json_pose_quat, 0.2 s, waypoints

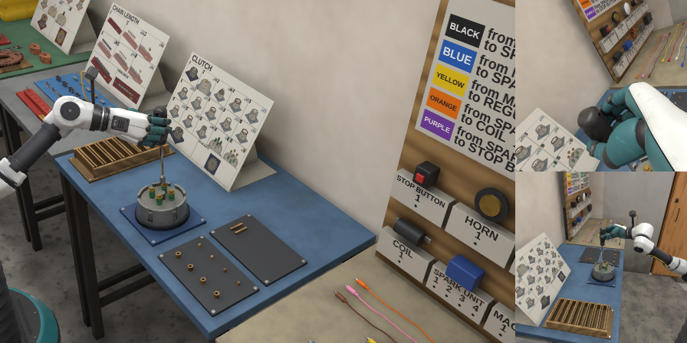R 559 -391 1155, 87 29 -39, 34 -94 6, 25, tips 15 26 124, 21 65 125, 4 67 125, -12 64 120, -28 64 109. Base. Camera 63 -1514 1852, 48 67 -57, 84 -54 7
{"arm": {"position": [0.559, -0.391, 1.155], "rotation": [0.070, -0.818, -0.163, -0.547], "gripper": 0.025, "thumb": [0.015, 0.026, 0.124], "index": [0.021, 0.065, 0.125], "middle": [0.004, 0.067, 0.125], "ring": [-0.012, 0.064, 0.120], "little": [-0.028, 0.064, 0.109]}, "base": [0.000, 0.000, 0.000]}

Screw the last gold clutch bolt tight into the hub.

{"arm": {"position": [0.563, -0.386, 1.155], "rotation": [0.081, -0.813, -0.177, -0.548], "gripper": 0.011, "thumb": [0.017, 0.054, 0.115], "index": [0.021, 0.049, 0.119], "middle": [0.005, 0.057, 0.121], "ring": [-0.011, 0.061, 0.119], "little": [-0.027, 0.064, 0.109]}, "base": [0.000, 0.001, -0.001]}
